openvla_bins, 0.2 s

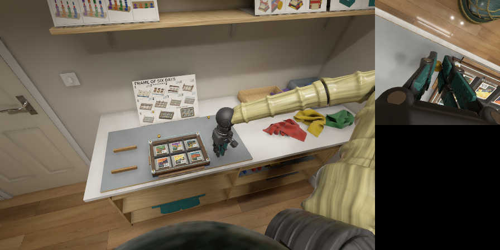R 161 134 846, 0 72 70, -93 25 -26, 14. Base. Head -24 44. Camera 1651, 0 -72 -70

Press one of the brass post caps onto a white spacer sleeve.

103 134 124 128 128 128 1 128 128 128 128 128
